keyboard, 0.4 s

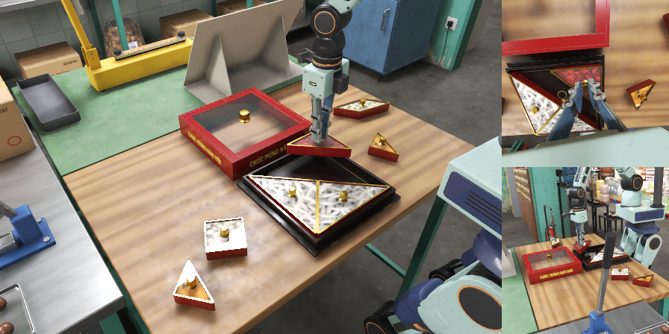R 158 558 795, 1 100 0, 68 -1 74, 15. Camera 656, -1 64 77, 100 2 0

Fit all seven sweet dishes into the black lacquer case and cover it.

> f27 x15
